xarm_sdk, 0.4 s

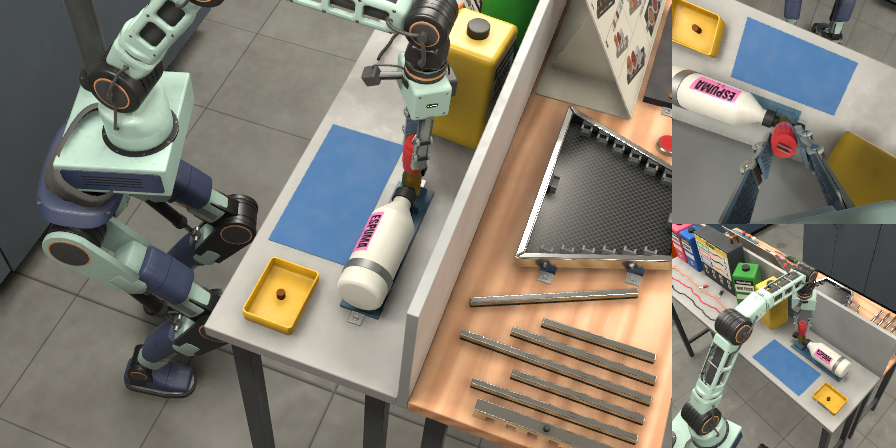R 564 -158 152, -2 0 -100, -30 95 1, 36. Base. Camera 515 -1156 1278, -5 59 -80, 100 8 -1
arm.set_servo_cartesian([564.3, -157.6, 151.8, 179.4, -0.9, -162.3])
arm.set_gripper_position(224)
base.move(0.0, 0.0, 0.0)

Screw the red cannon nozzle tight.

arm.set_servo_cartesian([562.8, -157.5, 151.7, 180.9, 0.2, -212.3])
arm.set_gripper_position(0)
base.move(-0.1, 0.0, 0.0)
